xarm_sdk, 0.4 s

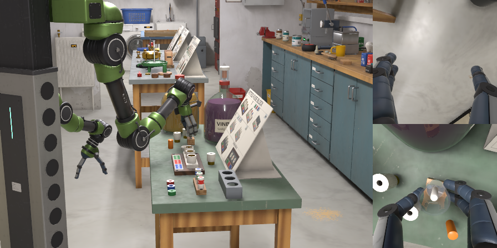R 603 -265 797, 21 -15 -97, -58 -81 0, 32, tips 0 -26 145, 12 23 147, -12 24 146. L 531 275 527, 0 0 -100, -88 48 0, 126, tips 0 75 145, 12 -74 147, -12 -74 147. Base. Camera -1448 -1492 1415, 83 50 -24, 52 -86 -1
right.set_servo_cartesian([602.9, -264.6, 796.9, -179.9, -15.0, -35.6])
right.set_gripper_position(215)
right.move_thumb(0.0, -25.6, 145.5)
right.move_index(11.5, 23.2, 146.8)
right.move_middle(-11.5, 23.5, 146.4)
left.set_servo_cartesian([530.6, 275.1, 526.9, 180.0, 0.0, -118.8])
left.set_gripper_position(850)
left.move_thumb(0.0, 75.2, 145.4)
left.move_index(11.5, -74.1, 146.5)
left.move_middle(-11.5, -74.1, 146.5)
base.move(0.0, 0.0, 0.0)

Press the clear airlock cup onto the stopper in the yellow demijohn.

right.set_servo_cartesian([602.6, -264.4, 806.8, -179.9, -15.0, -35.6])
right.set_gripper_position(91)
right.move_thumb(0.0, 4.4, 131.5)
right.move_index(11.5, 1.0, 138.1)
right.move_middle(-11.5, 1.6, 138.4)
left.set_servo_cartesian([530.7, 275.1, 527.0, 179.9, 0.0, -118.8])
